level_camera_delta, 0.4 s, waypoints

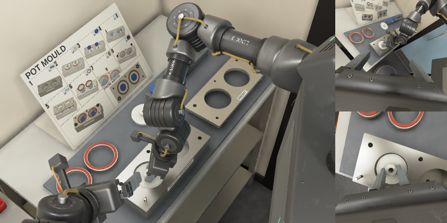R -68 1104 665, -34 94 3, 10 0 100, 30. L -128 767 438, 23 66 72, 95 -32 0, 110. Base. Camera 2001, -1 78 63, 100 1 0

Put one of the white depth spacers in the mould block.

R500510500500500500470 B500500500
